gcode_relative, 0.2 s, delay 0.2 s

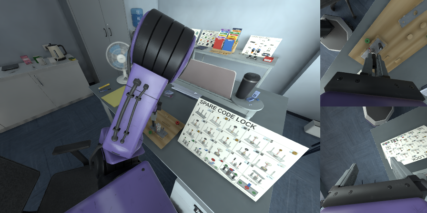R 461 -164 462, 0 0 -100, 0 100 0, 94. L 318 464 136, 0 0 -100, 73 68 0, 13. Base. Head 56 42. Camera 97 70 627, 42 62 -67, 83 -56 0

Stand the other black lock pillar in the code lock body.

T2 G91 G1 X7.2 Y-15.9 Z-0.3 A-0.2 B0.1 C0.2 S0.0
